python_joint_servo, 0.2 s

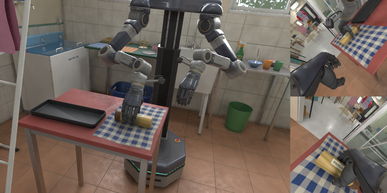R joints 31 48 -79 79 17 -69 57, 583 -122 32, 0 0 -100, 99 -13 0, 59, tips 15 9 124, 21 84 126, 4 84 126, -13 84 122, -27 86 109. L joints 53 44 -89 111 31 -71 24, 451 90 91, 0 0 -100, -89 46 0, 40, tips 15 -19 124, 21 -74 125, 4 -74 125, -12 -75 122, -27 -77 109. Torso joints 603. Base. Camera 1334 -28 501, -90 -7 -43, -12 99 9
right.servo_j([0.539, 0.846, -1.381, 1.385, 0.295, -1.200, 0.997])
right.gripper.move(0.059)
right.move_thumb(0.015, 0.009, 0.124)
right.move_index(0.021, 0.084, 0.126)
right.move_middle(0.004, 0.084, 0.126)
right.move_ring(-0.013, 0.084, 0.122)
right.move_little(-0.027, 0.086, 0.109)
left.servo_j([0.923, 0.767, -1.561, 1.936, 0.542, -1.248, 0.425])
left.gripper.move(0.040)
left.move_thumb(0.015, -0.019, 0.124)
left.move_index(0.021, -0.074, 0.125)
left.move_middle(0.004, -0.074, 0.125)
left.move_ring(-0.012, -0.075, 0.122)
left.move_little(-0.027, -0.077, 0.109)
torso.move(0.603)
base.move(0.000, 0.000, 0.000)

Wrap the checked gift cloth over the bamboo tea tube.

right.servo_j([0.539, 0.850, -1.378, 1.392, 0.298, -1.208, 0.995])
right.gripper.move(0.060)
right.move_ring(-0.013, 0.085, 0.122)
left.move_ring(-0.012, -0.076, 0.122)
left.move_little(-0.027, -0.076, 0.109)
